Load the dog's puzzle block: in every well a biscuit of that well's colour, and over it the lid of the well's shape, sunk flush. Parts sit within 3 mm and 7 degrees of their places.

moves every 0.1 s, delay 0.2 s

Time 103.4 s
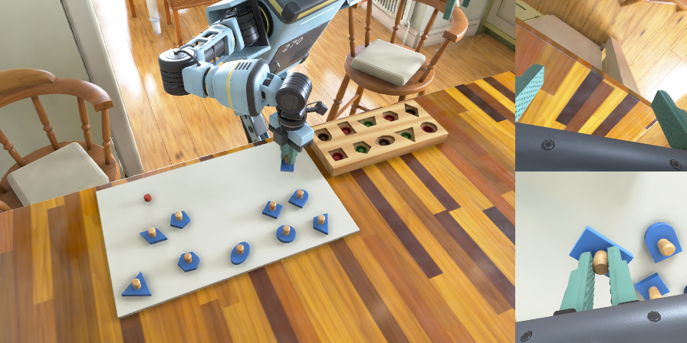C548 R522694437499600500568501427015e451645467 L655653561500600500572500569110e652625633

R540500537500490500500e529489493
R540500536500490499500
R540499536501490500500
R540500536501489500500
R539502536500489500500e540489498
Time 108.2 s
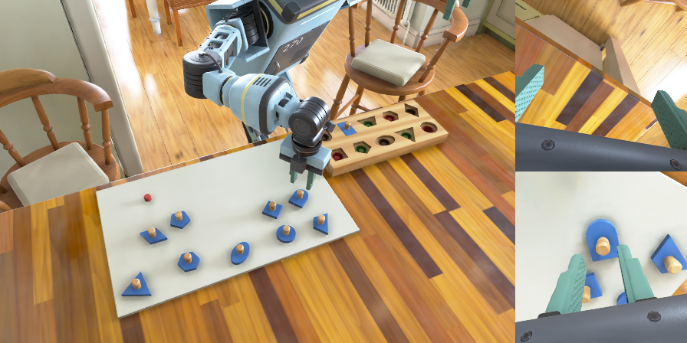C548 R528697417500600501587501450033e466645463 L655653561500600500572500569110e652625633

hold
R500508501
R501516501
R501518501
R500515500e500502500
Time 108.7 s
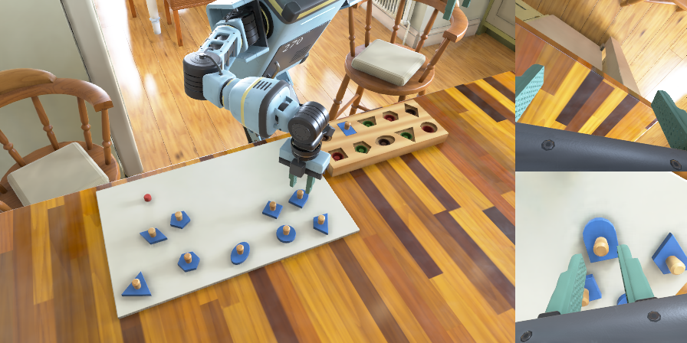C548 R527701416499600500586501450033e465647462 L655653561500600500572500569110e652625633

R500511500
R500506500
R500503500
hold
R500500500500500500476
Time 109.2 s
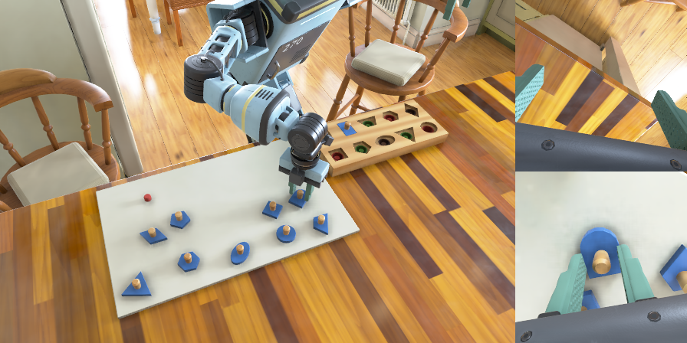C548 R528707417499600500586501450033e465648462 L655653561500600500573500569110e652625633

hold
hold
hold
R500499500
R500493500500500500494
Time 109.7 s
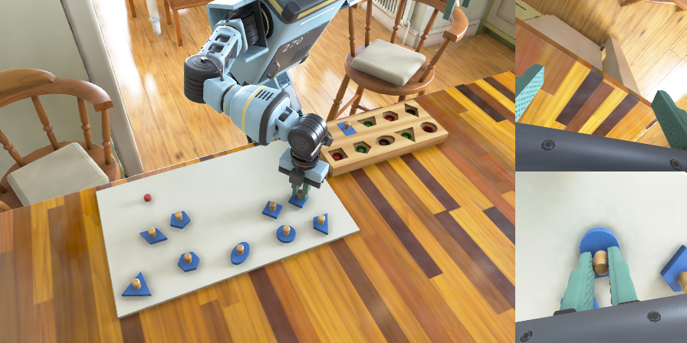C548 R528707417500600500586501450015e465648462 L655653561500600500572500569110e652625633

R500487500
R500484501500504500500
R500483502500508500500
R501483503500512500500
R502482505500516500500
